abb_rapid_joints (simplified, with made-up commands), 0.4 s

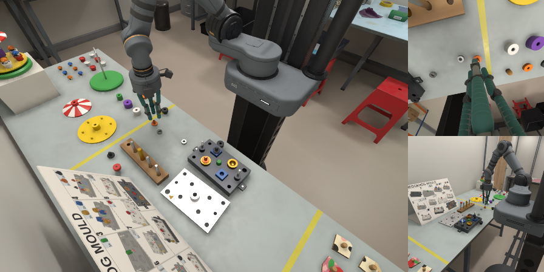R joints 83 -67 35 122 -6 27 -53, 383 -239 64, -1 1 -100, 49 -87 -1, 25. Torso joints 768. Base. Camera 694 293 657, -48 -41 -78, -67 74 3
MoveAbsJ [82.9,-67.4,35.0,122.0,-6.2,27.0,-52.6], v10, fine, tool0;
g_MoveTo 25.4;
Set_torso [768.2];
Set_base [0.0,0.0,0.0];

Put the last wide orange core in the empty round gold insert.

MoveAbsJ [83.2,-66.6,38.3,121.1,-6.7,23.7,-51.5], v50, fine, tool0;
